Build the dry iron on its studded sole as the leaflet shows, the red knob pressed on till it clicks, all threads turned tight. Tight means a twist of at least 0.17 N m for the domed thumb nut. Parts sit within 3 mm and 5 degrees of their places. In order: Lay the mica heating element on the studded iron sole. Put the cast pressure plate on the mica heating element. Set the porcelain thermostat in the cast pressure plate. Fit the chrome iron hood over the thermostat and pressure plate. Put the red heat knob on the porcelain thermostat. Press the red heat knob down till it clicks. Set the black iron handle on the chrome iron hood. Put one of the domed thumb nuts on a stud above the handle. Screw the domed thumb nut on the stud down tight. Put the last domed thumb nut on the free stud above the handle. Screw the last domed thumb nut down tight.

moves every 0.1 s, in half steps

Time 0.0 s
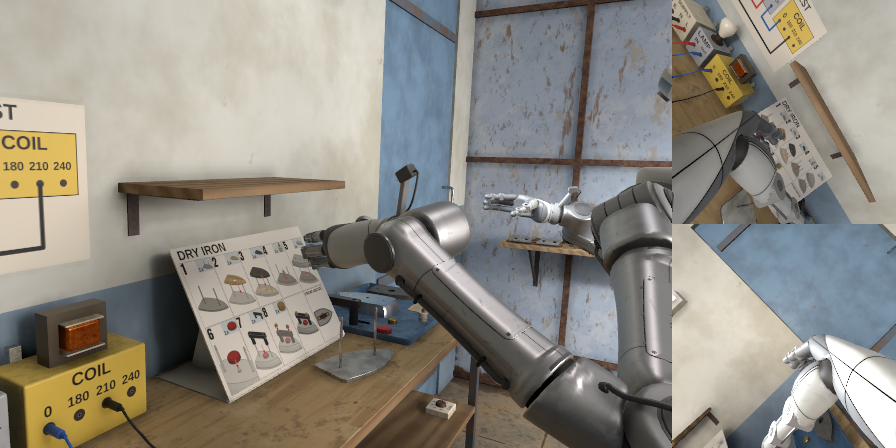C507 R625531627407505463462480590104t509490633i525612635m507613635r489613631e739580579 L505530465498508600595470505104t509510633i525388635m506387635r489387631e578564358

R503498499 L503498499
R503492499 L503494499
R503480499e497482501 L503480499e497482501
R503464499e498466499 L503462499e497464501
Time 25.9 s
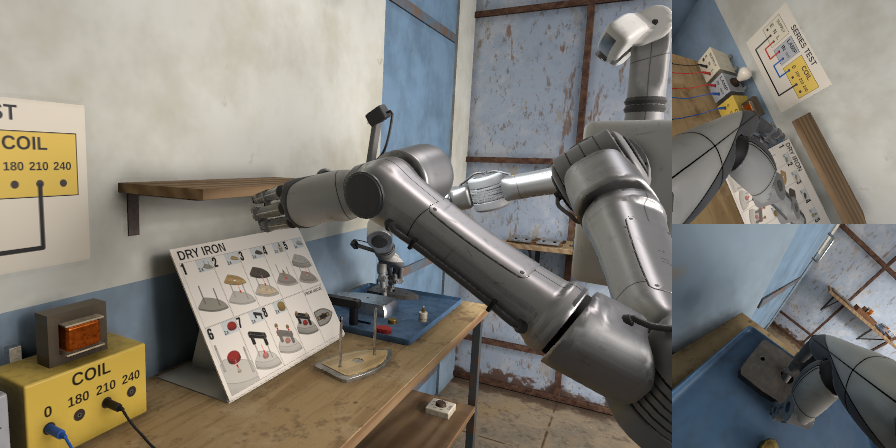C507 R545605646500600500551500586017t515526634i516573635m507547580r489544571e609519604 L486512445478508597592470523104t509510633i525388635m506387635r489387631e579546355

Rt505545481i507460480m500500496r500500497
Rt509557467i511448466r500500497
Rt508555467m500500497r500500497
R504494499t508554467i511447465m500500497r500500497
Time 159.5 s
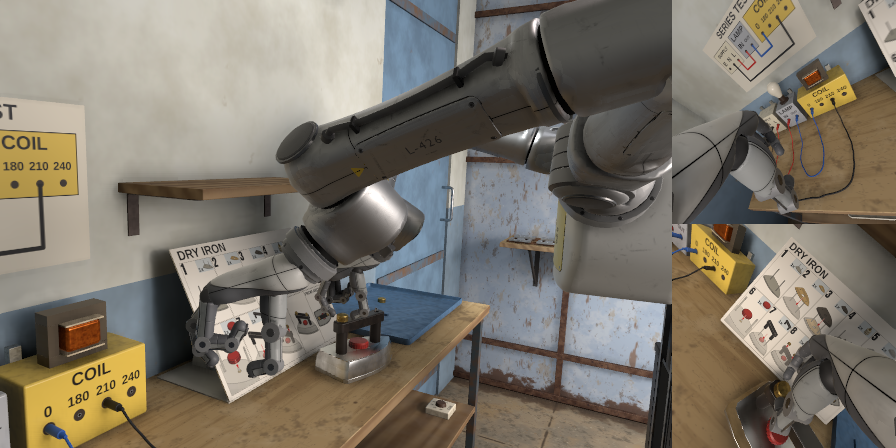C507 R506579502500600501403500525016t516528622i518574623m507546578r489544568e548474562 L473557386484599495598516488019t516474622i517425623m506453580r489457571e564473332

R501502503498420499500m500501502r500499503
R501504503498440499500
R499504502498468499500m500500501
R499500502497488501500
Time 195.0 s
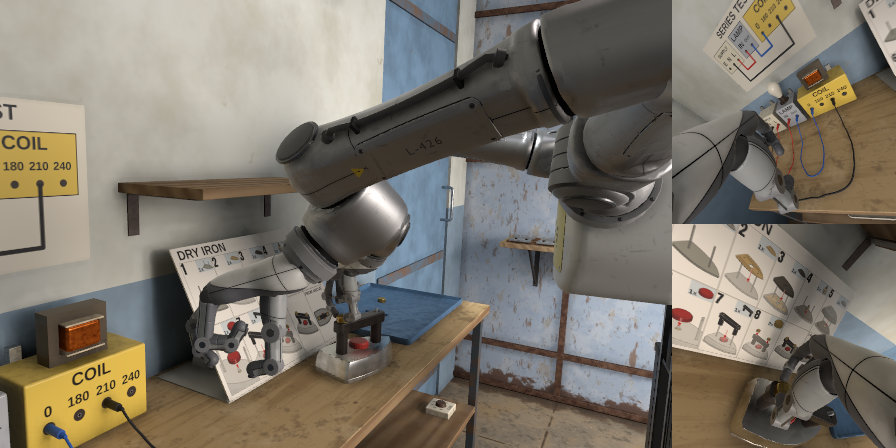C507 R506580502500600500444500583009t517533622i522568623m507548568r489546560e542483550 L473557386484599495598516488019t516474622i517425623m506453580r489457571e565473332

Rt500499500
Rt499496500i500504500
Rt499493500i499506500m500499504r500498504
Ri497506500m500498507r500499506
R502498501t500497500i497502501m500498508r500499507
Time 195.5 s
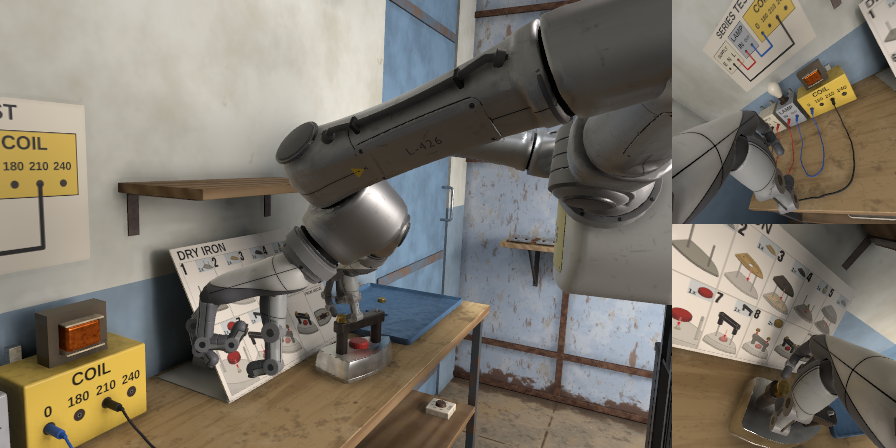C507 R506580503500600500444500583016t516528622i522574623m507547571r489545562e542484550 L473557386484599495598516488019t516474622i517425623m506453580r489457571e564473332

Ri497500500m500500507r500499506
Ri498499500r500499505
Rm500501503r500499503
Ri499500500
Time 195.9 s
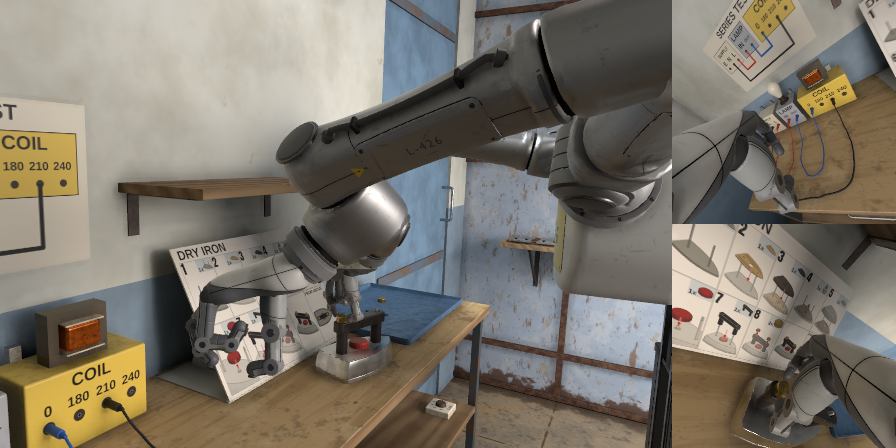C507 R506580502500600500444500583018t516527622i518575623m507547580r489544571e542484550 L473557386484599495598516488019t516474622i517425623m506453580r489457571e564473332

Rr500500501
R504498501500496500500
R504500501500488500500
R503500503500476500500
R504496501500462500500
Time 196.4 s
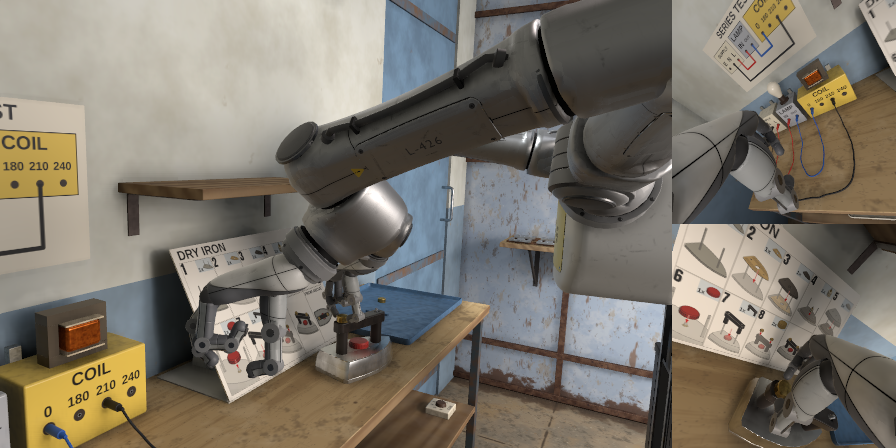C507 R506581502500600500437500577018t516527622i517575623m507547580r489544571e543483551 L473557385484599495598516488019t516474622i517425623m506453580r489457571e564473332

R503494503499452502500
R503498503500450500500
R503502503500456500500
R502502501498474499500
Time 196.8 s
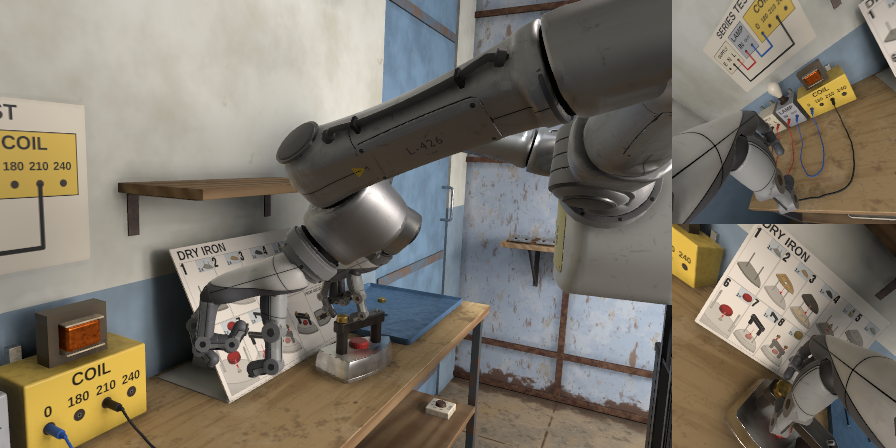C507 R506580503500600501414500552018t516527622i517575623m507547580r489544571e545479557 L473557386484599495598516488019t516474622i517425623m506453580r489457571e564473332

hold
hold
hold
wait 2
Rt500504500i500496500
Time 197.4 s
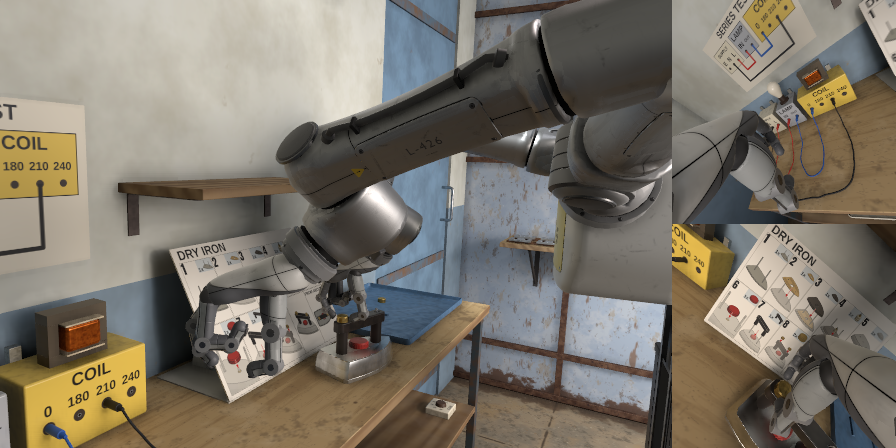C507 R506581503501600500412501548018t516527622i517575623m507547580r489544571e546479558 L473557385484599495598516488019t516474622i517425623m506453580r489457571e564473332

Rt501505500
Ri501496500
Rt501504500i501496500
Rt501504500i501496500
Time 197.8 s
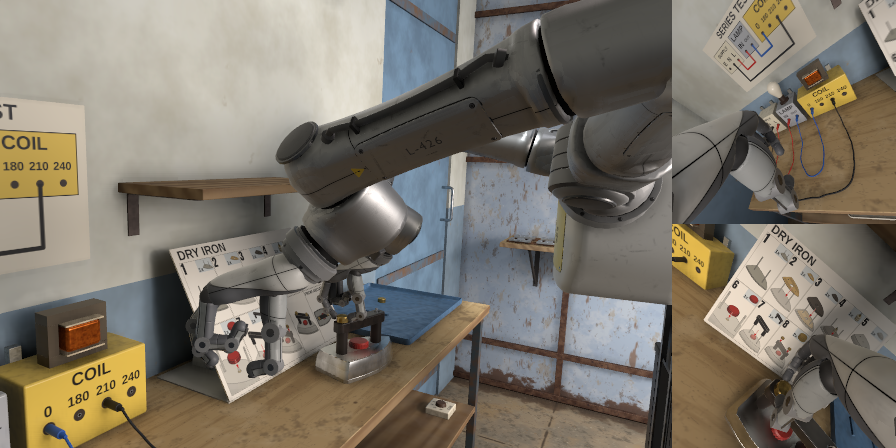C507 R506581503501600500413501548010t517532622i518570624m507547580r489544571e546479558 L473557386484599495598516488019t516474622i517425623m506453580r489457571e564473332

Rt500501500i500499500
Rt500510497i501490496m500500498r500500498
Rt502520493i503481490m500500496r500500497
Rt503525490i505476487r500500497
Rt502524490m500500497r500500497
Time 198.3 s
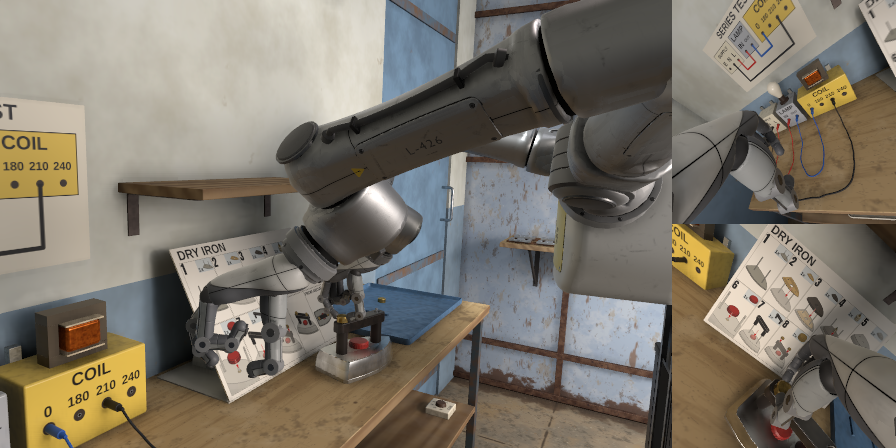C507 R506580503500600500412501548007t517534622i518568623m507547576r489544568e546478558 L473557386484599495598516488019t516474622i517425623m506453580r489457571e564473332

R502500501500512500500t503525490i505476488m500500497r500500497
R504500499500530500500t502525490m500500497r500500497
R504500499500542500500t503525490i505477488m500500497r500500497
R504502499502546501500t503525489m500500497r500501497
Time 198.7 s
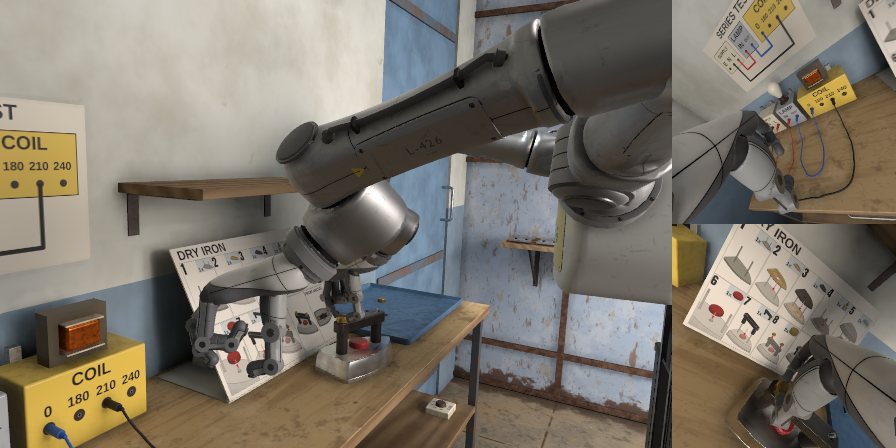C507 R506580503500600500425500566007t517533622i518567623m507547572r489544564e544480555 L473557386484599495598516488019t516474622i517425623m506453580r489457571e564473332

R503502499502548501500t503526489m500500497r500501497
R503502497500548500500t503526489m500500497r500501497
R501502496500546500500t502526489m500501497
R501502498500546500500t502526489r500501499
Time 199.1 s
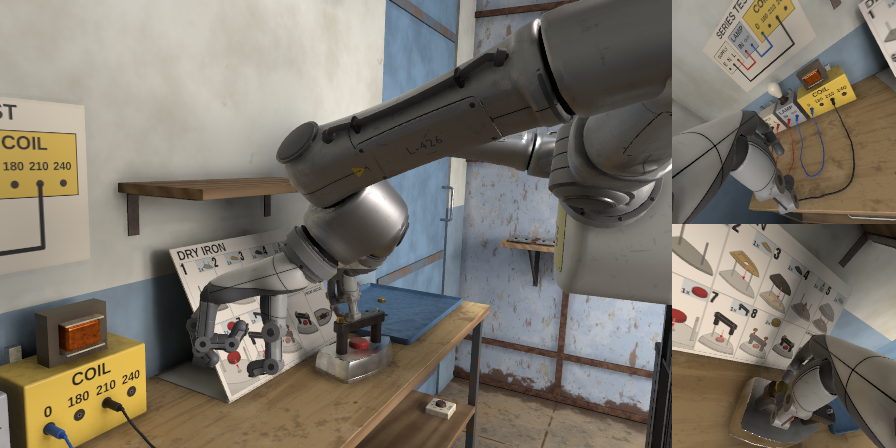C507 R506580503500600500450500587007t517534622i518567622m507548568r489545561e542484550 L473557386484599495598516488019t516474622i517425623m506453580r489457571e564473332

R503504499500534500500t502526489r499502499
R504504499t502526488
R504504499500506500500t502526489
Rt502526489
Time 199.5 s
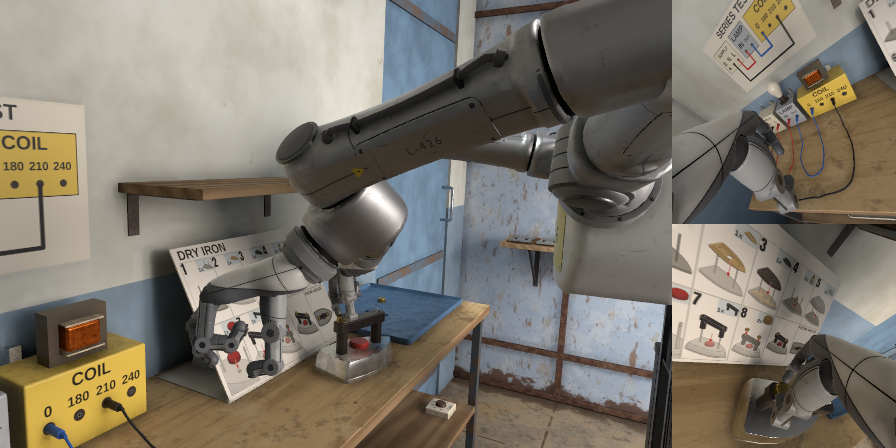C507 R506580503500600500460500592008t517534622i518567623m507548568r488547560e542486548 L473557386484599495598516488019t516474622i517425623m506453580r489457571e564473332

R504498501500500500500t502526489
Rt502526489
Rt502526488
Rt502526488
Rt502526488
R504498501500500500500t502526488
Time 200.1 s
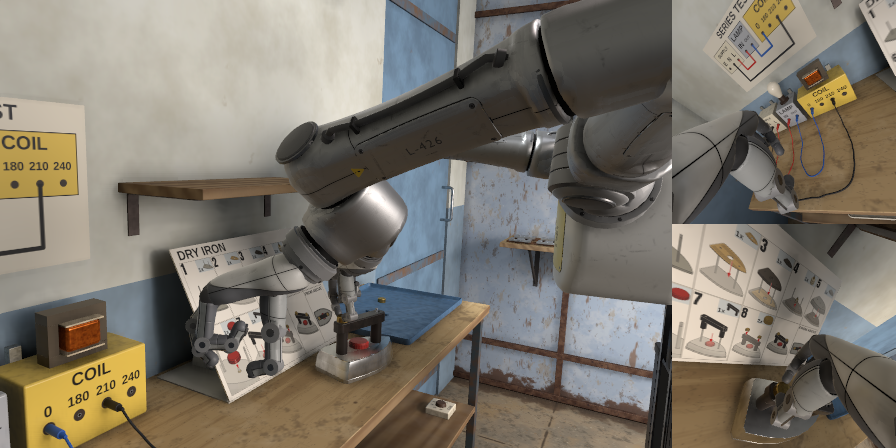C507 R506580503500600500459500591007t517534622i518567623m507548568r488547560e542486548 L473557385484599495598516488019t516474622i517425623m506453580r489457571e565473332

Rt502526488
Rt502526488
Rt502526488
Rt501516494i502486494
Rt500503499i500497499
Rt500499500i500501500
hold
Rt500499500i500501500
Rt500499500i500501500
Rt499496500i499504500
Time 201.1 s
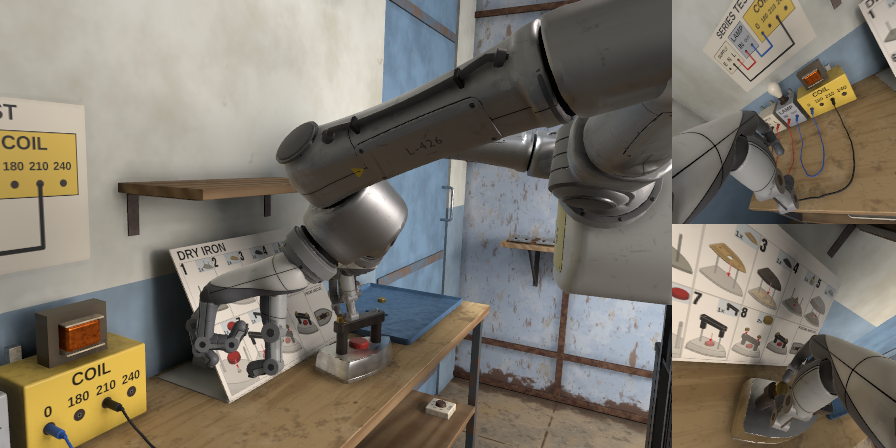C507 R506580503501600500459500591010t517532622i518568623m507548568r488547560e542486548 L473557386484599495598516488019t516474622i517425623m506453580r489457571e564473332

Rt499494500i499507500m500499505r500498504
Rm500499506r500499505
Rt500498500i500503501m500500506r501499506
Ri500500501m499500507r501499506
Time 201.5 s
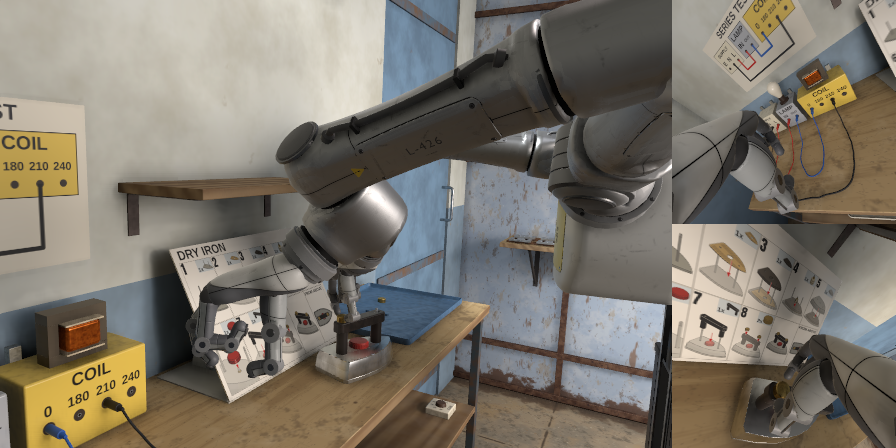C507 R506580503501600500459500591019t516526622i517575623m507547574r489546565e542486548 L473557386484599495598516488019t516474622i517425623m506453580r489457571e564473332

Rr500499505
Rm500500504r500498504
Rm500500502
hold
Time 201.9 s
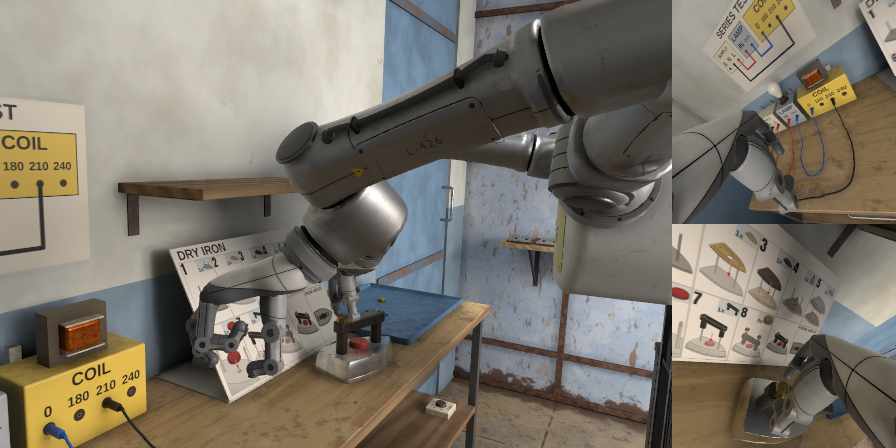C507 R506580503501600500459500591018t516527622i517575624m507547580r489543571e542486548 L473557386484599495598516488019t516474622i517425623m506453580r489457571e564473332

R502498501500496500500
R504502499499488502500
R504502499499474502500
R504498501500454500500
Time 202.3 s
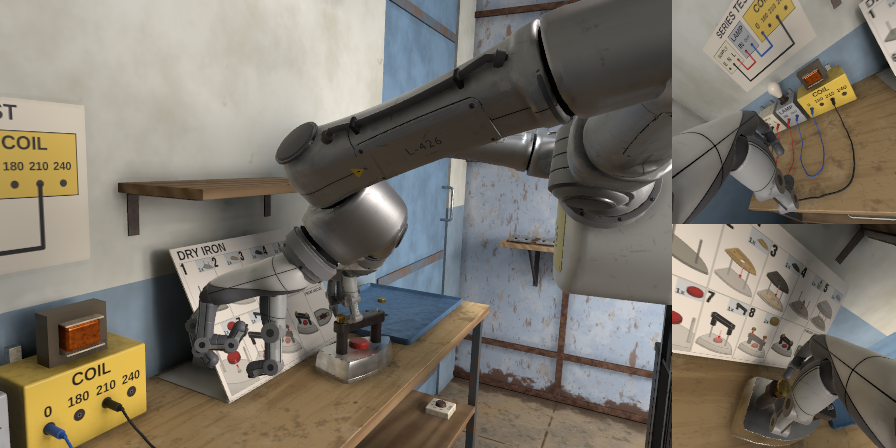C507 R506581502500600500447500585018t516527622i517575624m507547580r489543571e542485549 L473557385484599495598516488019t516474622i517425623m506453580r489457571e564473332

R502496501500440500500
R504496501500440500500
R503498503500446500500
R501502503498452499500
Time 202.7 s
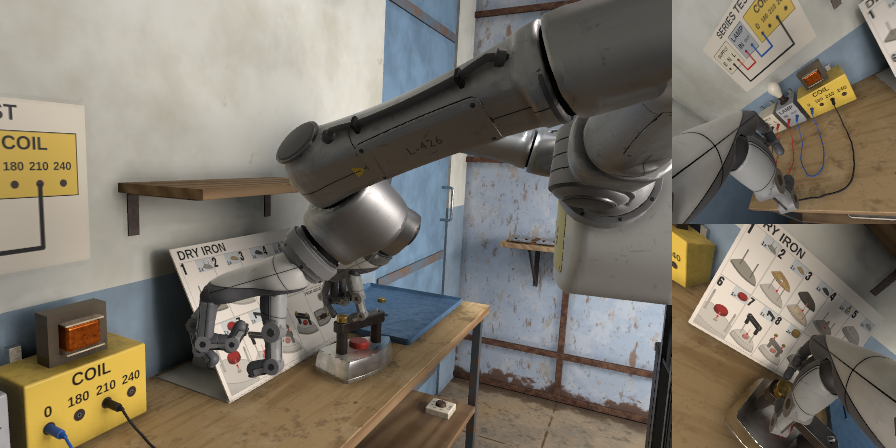C507 R506580503500600501417500555018t516527622i517575624m507547580r489543571e545480556 L473557386484599495598516488019t516474622i517425623m506453580r489457571e564473332

R502504501498460499500
R504502501499478502500
hold
R502498501
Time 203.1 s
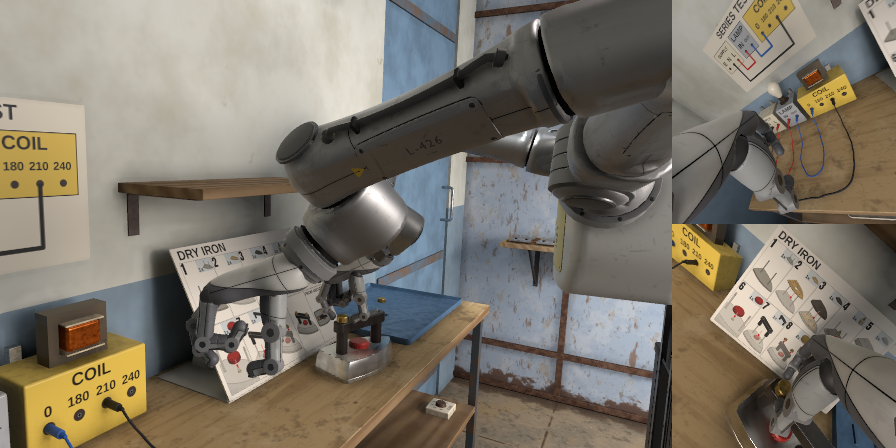C507 R506581503500600500410500543018t516527622i517575624m507547580r489543571e546478559 L473557386484599495598516488019t516474622i517425623m506453580r489457571e564473332

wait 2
Rt500501500i500498500
Rt501505500i501495500
Ri501495500
Rt501505500i501494500
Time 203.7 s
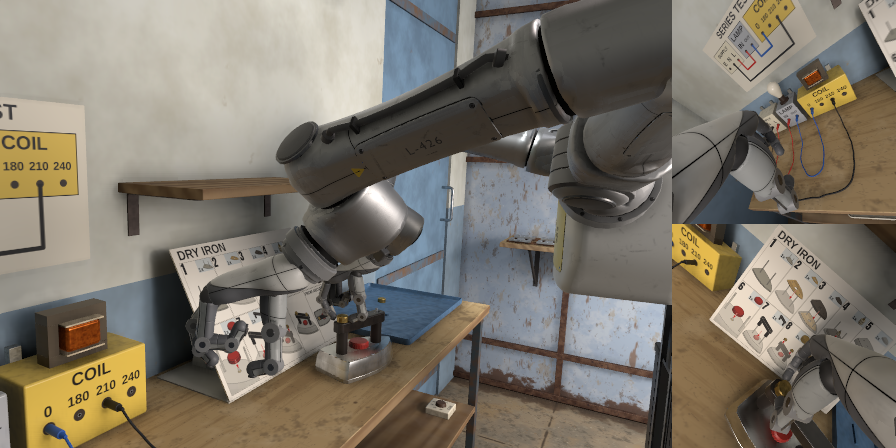C507 R506581503500600500410500543013t516530622i518571624m507547580r489543571e546479559 L473557386484599495598516488019t516474622i517425623m506453580r489457571e564473332

Rt501505500i500499500
Rt500502499i500497498
Rt501510497i502488495m500500498r500501498
Rt502519493i504479490m500500496r500500497
Rt502525490i505474486r500500497
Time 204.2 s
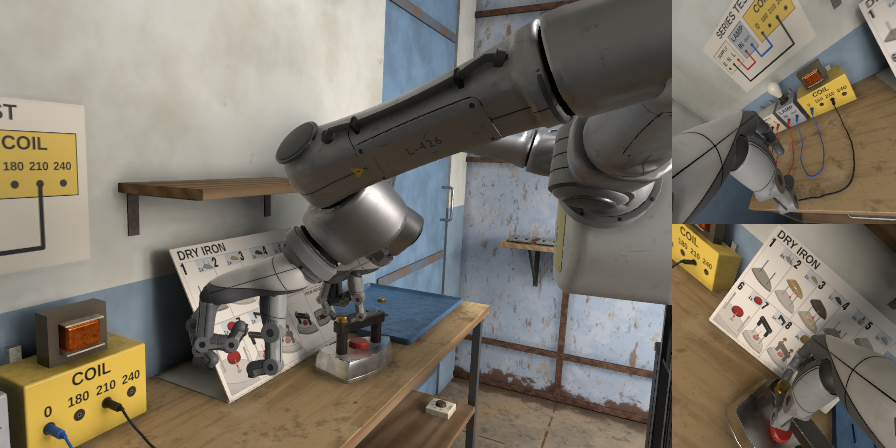C507 R506581503500600500410499544010t517533622i519570624m507547577r489544569e546479559 L473557386484599495598516488019t516474622i517425623m506453580r489457571e564473332

R503498499498516499500t502525490m500500497r500500497
R503498499498534499500t502525490i504473485m500500497r500500497
R503498499501546498500t502525490m500500497r500500497
R503500499501550498500t502525490m500500497r500501497
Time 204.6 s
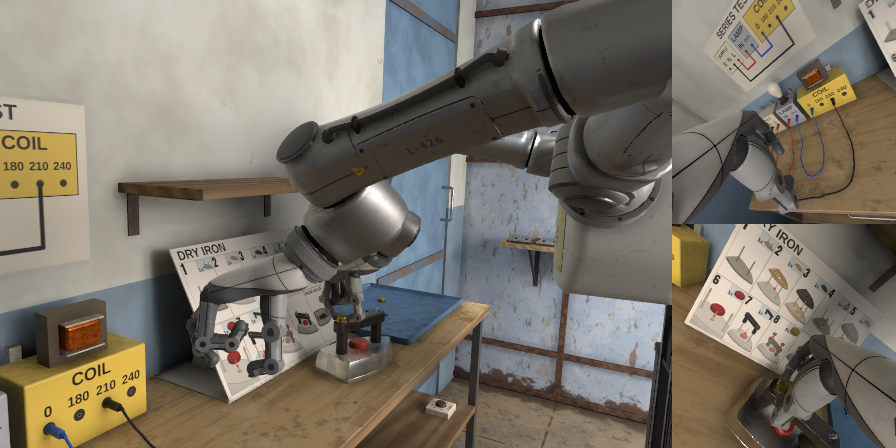C507 R506581503500600500424500565008t517533622i520569624m507547573r489544565e544481555 L473557386484599495598516488019t516474622i517425623m506453580r489457571e564473332

R501500496500550500500t502525490m500500497r500501497
R503500499500550500500t503525490m500500497r500501497
R503500499498550499500t502525490m500500497
R504500501499550497500t502524490i502477487m500501497r500501498
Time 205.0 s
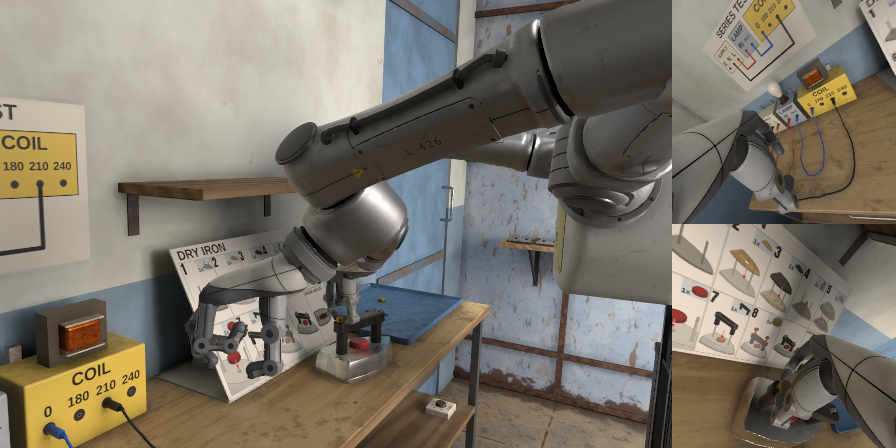C507 R505581502500600500452500588007t517534622i521567623m507547569r489545562e542485550 L473558385484599495598516488019t516474622i517425623m506453580r489457571e564473332

R506498502499534497500t503523491i502478488
R508498502500514500500t502524490i502477487r500501499
Rt503524490r500501499
Rt503524490
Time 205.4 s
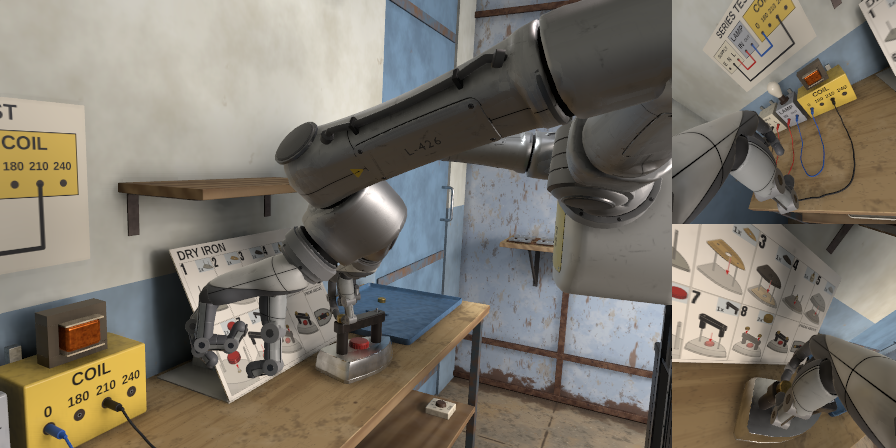C507 R506581502500600500462500592007t517534622i520567623m507548568r489546560e541487548 L473557385484599495598516488019t516474622i517425623m506453580r489457571e565473332

R504498501t503524490
Rt503524490
Rt503524490
Rt503524490
Rt503524490
Rt503524490
Rt503524490
Rt503524490
Rt503524490i502477488
Rt502514495i501487494
Rt500501500i500498500
Rt500499500i500501500
hold
Rt500499500i500501500
hold
R502498501t499496500i499504500
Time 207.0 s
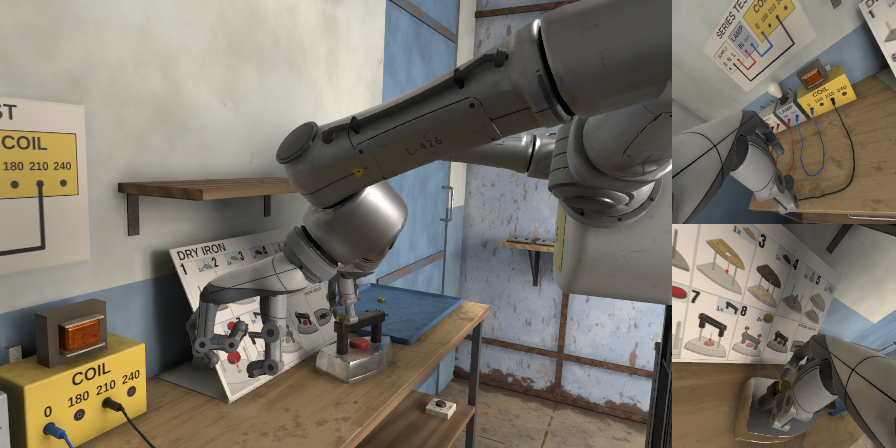C507 R506581502500600500462500592011t517532622i521569624m507548568r489546560e541488548 L473557386484599495598516488019t516474622i517425623m506453580r489457571e565473332

Rt499494500i498506500m500499505r500498505
Rt499494500i497505500m500498508
Rt500497500i498502500m500498508r500499507
Rt500500501m500500507r500499506
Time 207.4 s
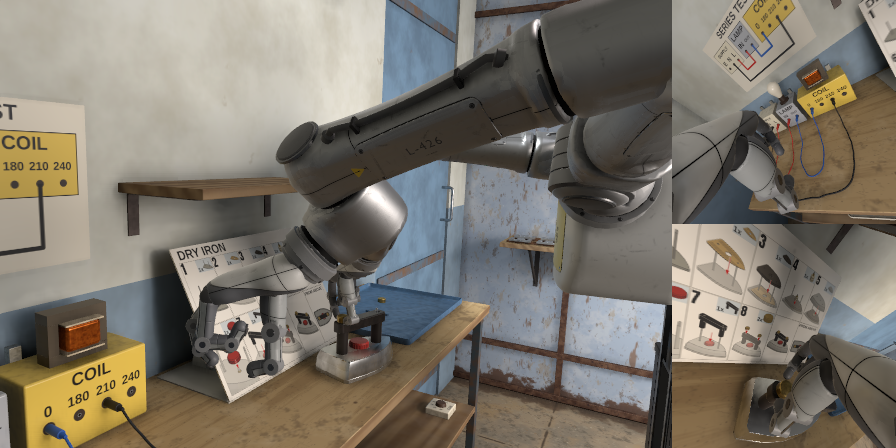C507 R506581502500600500462500592018t516526622i518575624m507546575r489544565e541488548 L473557386484599495598516488019t516474622i517425623m506453580r489457571e564473332

Rt500501500r500499505
Rr500499503
Rr500500502
Rm500500501
Rt501503500i500497500
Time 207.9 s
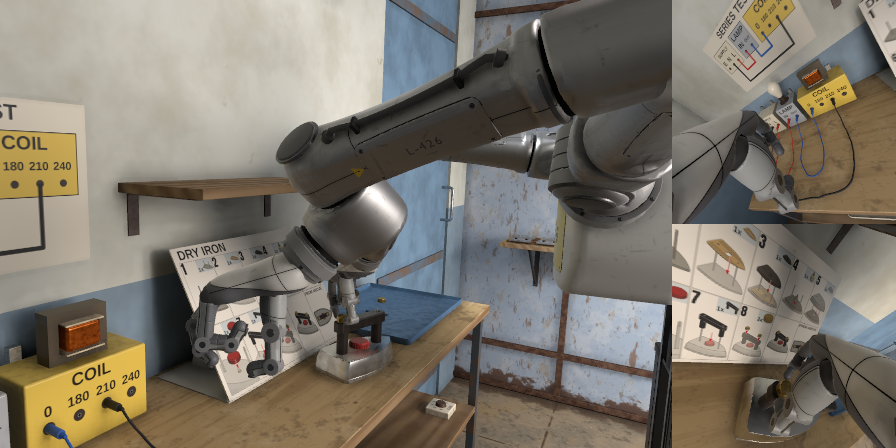C507 R506581502500600500462500592018t516527622i518575624m507547580r489544571e541488548 L473557386484599495598516488019t516474622i517425623m506453580r489457571e564473332

Rt501505500i500495500
Ri500495500
Rt501505500i501495500
Rt500499500i501495500
Rt501505499i501495498
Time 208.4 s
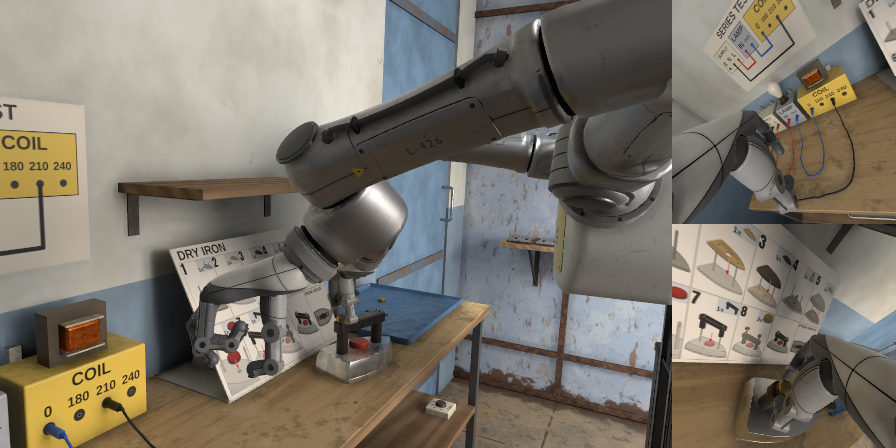C507 R505581502500600500462500592011t516531622i518569624m507547580r489544571e541487548 L473557385484599495598516488019t516474622i517425623m506453580r489457571e564473332

Rt502518494i503484492m500500497r500500497
Rt503527489i505475485
R504498501500504500500t502521492i503480489m500500496r500500497
R506498502500512500500t501516495i502484493m500500497r500500497
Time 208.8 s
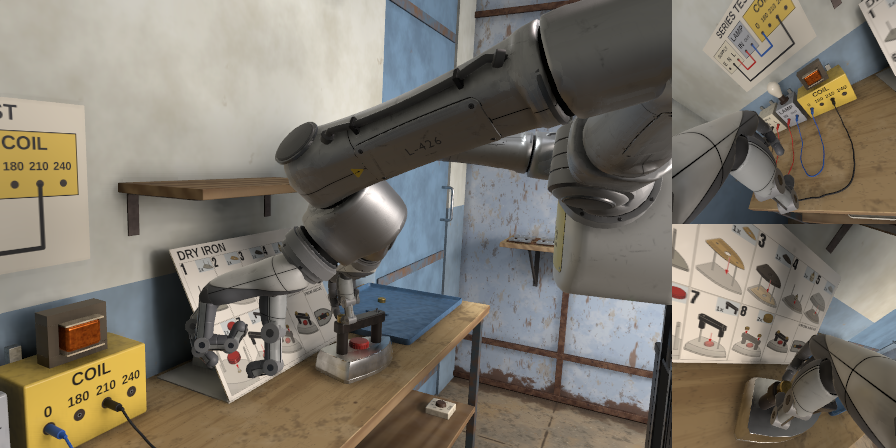C507 R505581502500600500463500593007t517534622i518567623m507547576r489544568e541488548 L473557385484599495598516488019t516474622i517425623m506453580r489457571e565473332

R508498502500518500500t501517495i503483493m500500497r500500497
R508498502500520500500t502520493i504480491m500500497r500500497
R508498501500518500500t502523491i504478488m500500497r500501497
R508498501500512500500t502526489i504475486m500500497r500501497
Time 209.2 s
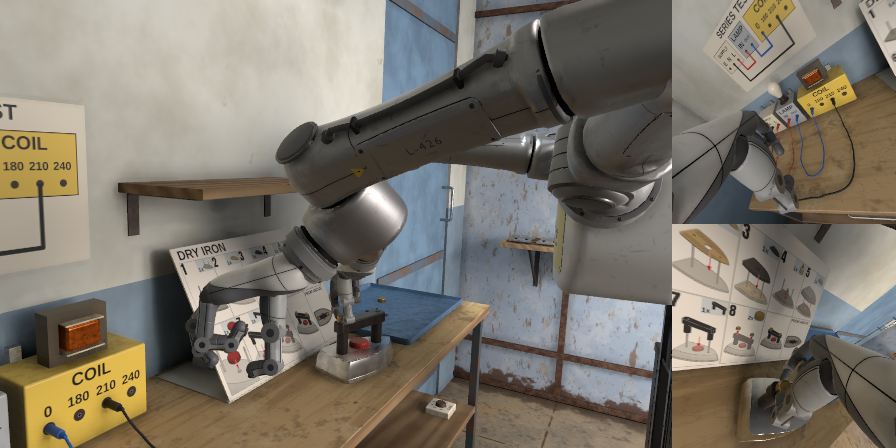C507 R506581502500600500475500597006t517534622i522567623m507547572r489544564e541489546 L473557385484599495598516488019t516474622i517425623m506453580r489457571e565473332

R504498501500508500500t502522491i501479488m500500497r500501497
R504498501500506500500t502520493i500481490m500500497r500501497
R506498502500508500500t502524490i503478488m500501497
R506498500500508500500t503527488i505475485r500501499
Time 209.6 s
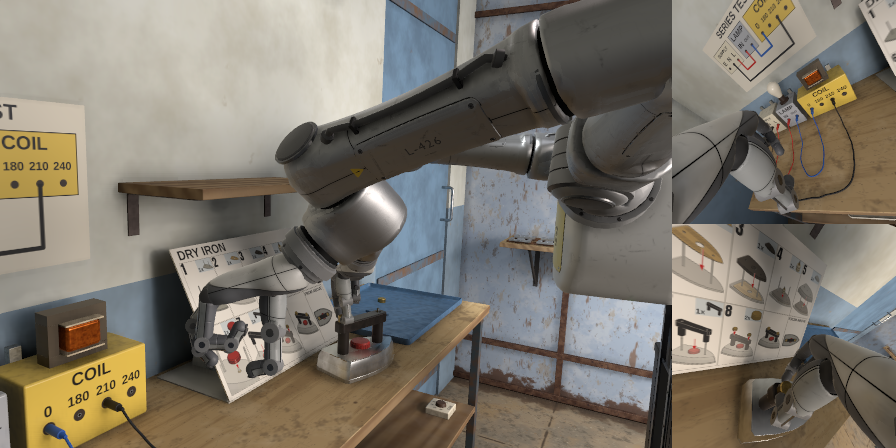C507 R506581503500600500480500598007t517534622i520567623m507547569r489546561e541490546 L473557386484599495598516488019t516474622i517425623m506453580r489457571e565473332

R506498500500510500500t503530486i505473483m500501499r500501499
R506498502500514500500t504531485i504472482m500501499
R506498502500518500500t504531485
R504498499500520500500t504531485
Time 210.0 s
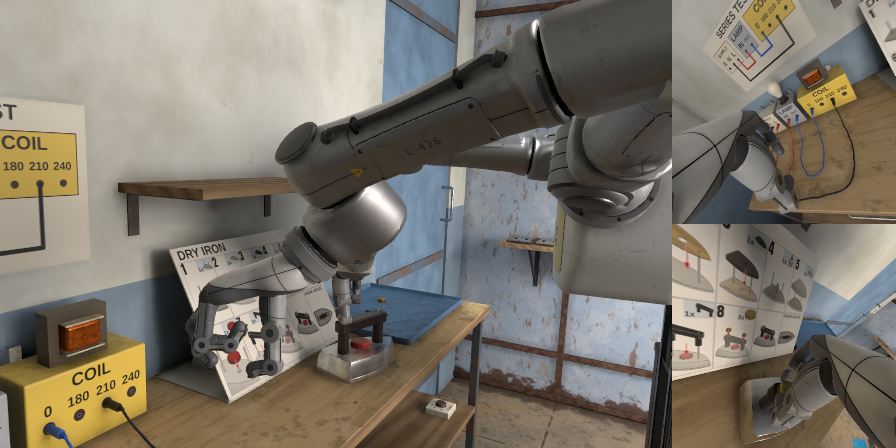C507 R506581503500600500489500599008t517534622i520567623m507549567r489546560e541491545 L473557386484599495598516488019t516474622i517425623m506453580r489457571e565473332

R504498501500494500500t504531485
Rt504530485
Rt504530485
Rt504530485
Rt504530485
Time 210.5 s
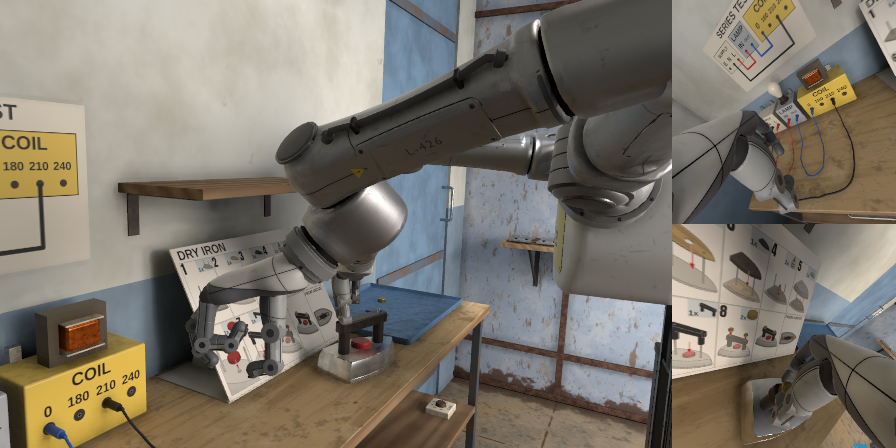C507 R506581502500600500485500599007t517534622i519567623m507549567r489546560e541491545 L473557385484599495598516488019t516474622i517425623m506453580r489457571e565473332

R504498501t504530485
Rt504530485
Rt504530485
Rt504530485
Rt504530485
Rt504530485
Rt504530485
Rt504530485
Rt502522491i504479489
R504498501500500500500t501507498i501493497
R506498502t500499500i501500500
Ri501501500
R506496502t500499500i500501500
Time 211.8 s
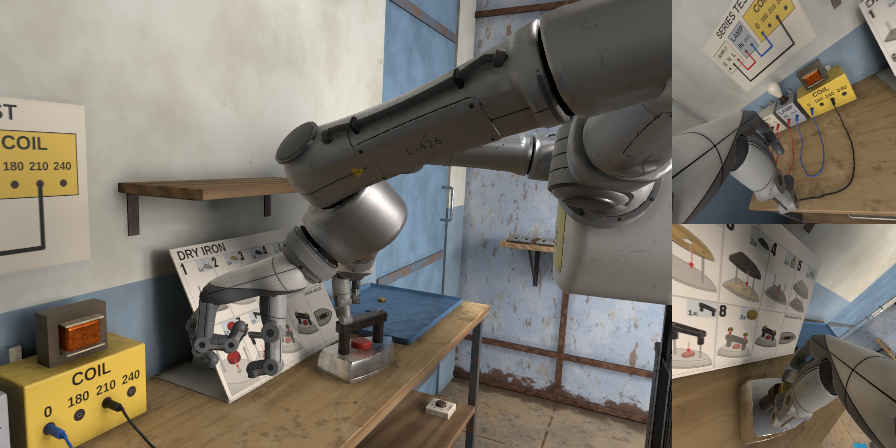C507 R506581502500600500485500599010t517533622i519569624m507549567r489546560e541491545 L473557386484599495598516488019t516474622i517425623m506453580r489457571e565473332

Rt500499500i500501500
R504494501t499497500i499503500
R504480501t499492500i499507500m500499504r500499504
R505462506499500502500t499491499i498509499m500499506r500497507
R509446519501502509500t499495500i499505500m500500507r500498508
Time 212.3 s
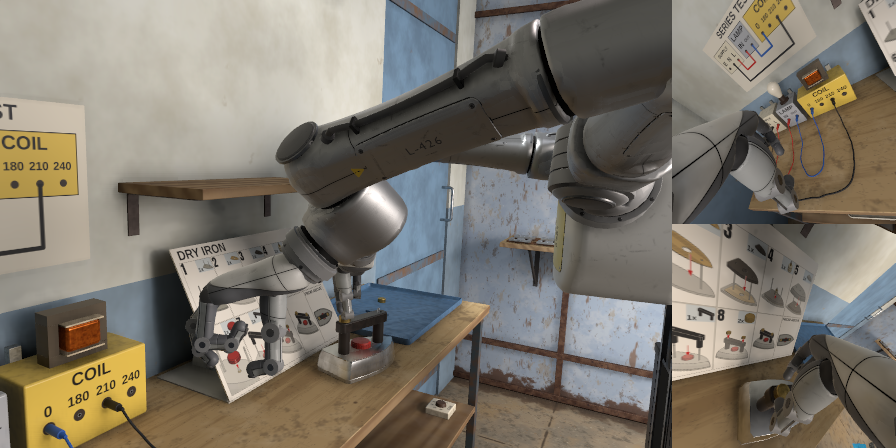C507 R506577503500600500485500599019t516526622i518575624m507548571r489545564e541488546 L473557385484599495598516488019t516474622i517425623m506453580r489457571e565473332

R515442538503504516500m500500507r500499506
R521460561503506524500m500500506r500500504
R527486580503510530500m500499504r500500503
R529500587504510533500m500500502
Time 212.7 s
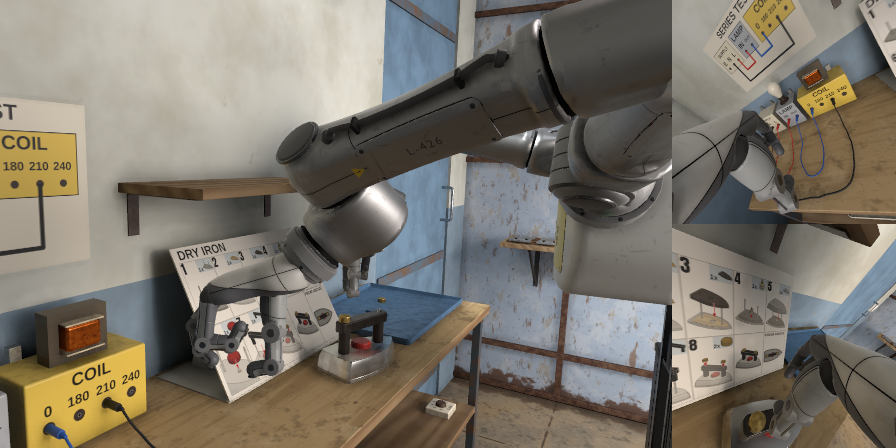C507 R509569515483599503490496599022t515524622i517577624m507547579r489544570e545480557 L473557385484599495598516488019t516474622i517425623m506453580r489457571e564473332

R529502587504510533500m500500501
R531500587504512533500m500500501
R532502590504512533500
R532504596505512531500
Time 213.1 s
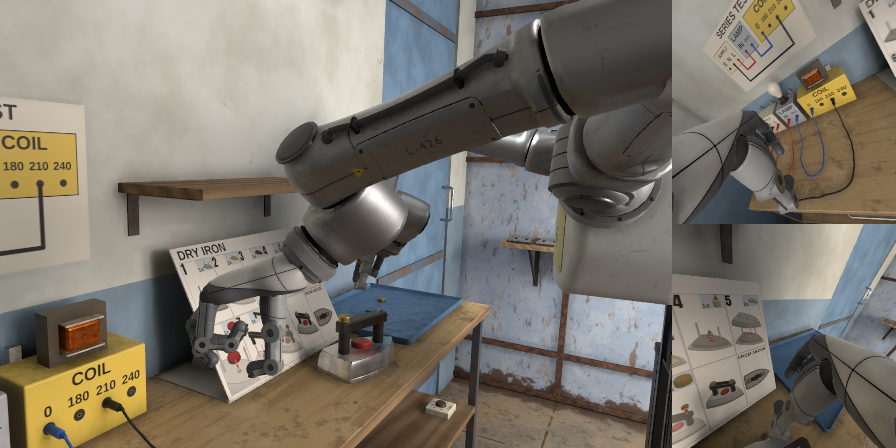C507 R514570533460591507499492600022t515524622i517577624m507547580r489544571e550477569 L473557386484599495598516488019t516474622i517425623m506453580r489457571e564473332

R533506603504512528500
R532506605505514523500
R532508605505514516500
R530510604507516511500
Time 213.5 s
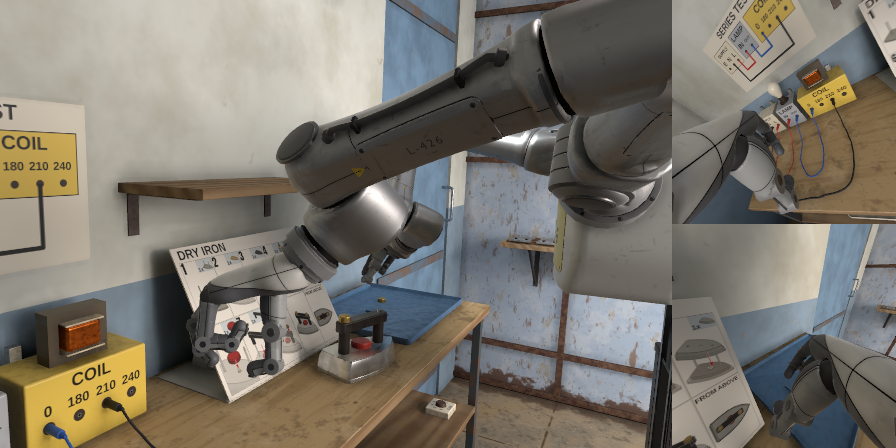C507 R520571555446583514510490599022t515524622i517577624m507547580r489544571e558478583 L473557386484599495598516488019t516474622i517425623m506453580r489457571e564473332

R528512603507516504500
R529514601506516500500
R528514603504514495500
R528516603501514490500
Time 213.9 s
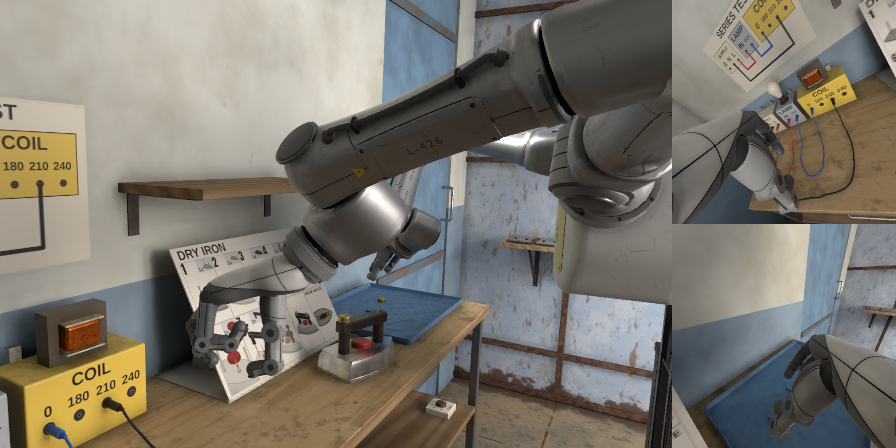C507 R525574578447582523520486597022t515524622i517577624m507547580r489544571e568478595 L473557386484599495598516488019t516474622i517425623m506453580r489457571e564473332

R526520603496514486500
R526522605491514481500
R524522602486512477500e562488543
R520522595483510474500
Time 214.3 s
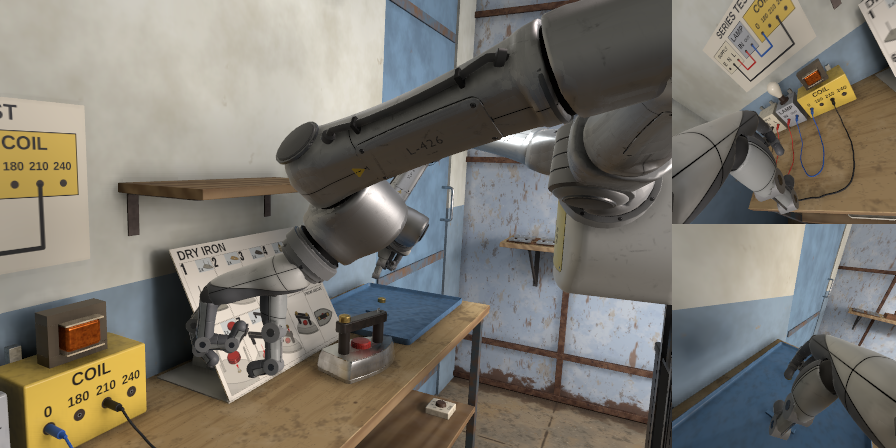C507 R531579599461589522528489595022t515524622i517577624m507547580r489544571e582476605 L473557386484599495598516488019t516474622i517425623m506453580r489457571e565474332

R519520586479510472500
R518520581480510471500
R516522581480510471500
R516526581482508471500
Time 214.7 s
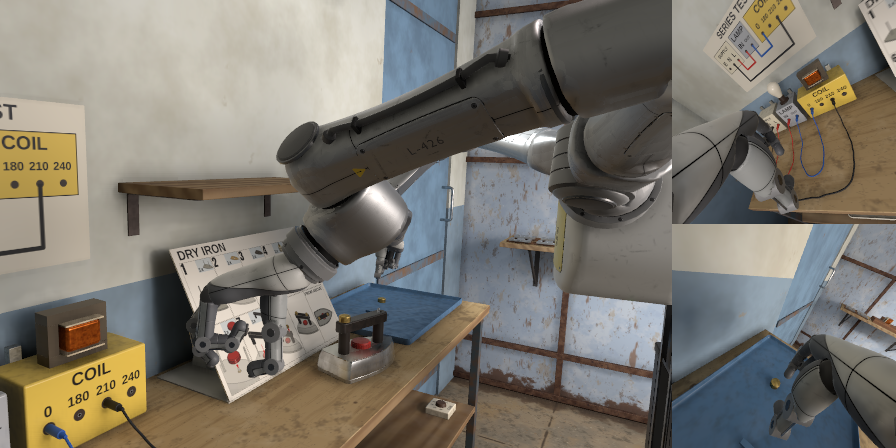C507 R535585616482598511534496594022t515524622i517577624m507547580r489544571e591477611 L473557386484599495598516488019t516474622i517425623m506453580r489457571e565474332

R516534576483508474500
R514550563486506479500
R511562543490504484500
R506556521496502492500
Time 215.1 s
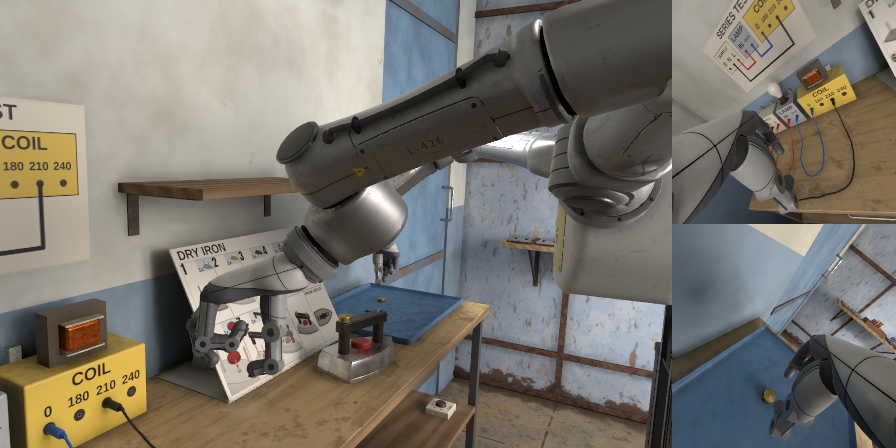C507 R538595629499600500538500593022t515524622i517577624m507547580r489544571e591485613 L473557386484599495598516488019t516474622i517425623m506453580r489457571e565474332

R503538505
R502518501
hold
hold
